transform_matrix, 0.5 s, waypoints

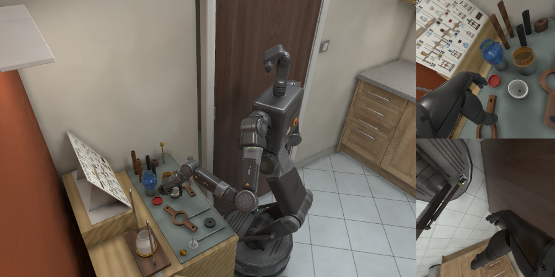R 91 -197 717, -81 -41 -42, 54 -26 -80, 96, tips 15 -12 123, 21 106 124, 4 106 125, -13 107 122, -28 104 102. L 317 471 889, 0 0 -100, -91 -42 0, 74, tips 15 -2 125, 24 -91 126, 6 -91 125, -10 -40 66, -21 -39 59. Base. Camera -422 1314 2055, 42 -68 -59, -85 -53 0
right matrix: -0.215 0.542 -0.813 0.091 0.876 -0.261 -0.406 -0.197 -0.432 -0.799 -0.419 0.717; gripper: 0.096; thumb: 0.015 -0.012 0.123; index: 0.021 0.106 0.124; middle: 0.004 0.106 0.125; ring: -0.013 0.107 0.122; little: -0.028 0.104 0.102
left matrix: 0.423 -0.906 -0.001 0.317 -0.906 -0.423 0.000 0.471 0.000 0.001 -1.000 0.889; gripper: 0.074; thumb: 0.015 -0.002 0.125; index: 0.024 -0.091 0.126; middle: 0.006 -0.091 0.125; ring: -0.010 -0.040 0.066; little: -0.021 -0.039 0.059
base: 0.000 0.000 0.000

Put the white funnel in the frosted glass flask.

right matrix: -0.215 0.541 -0.813 0.091 0.876 -0.260 -0.405 -0.197 -0.431 -0.800 -0.418 0.717
left matrix: 0.323 -0.946 -0.001 0.353 -0.946 -0.323 0.003 0.404 -0.003 0.000 -1.000 0.870
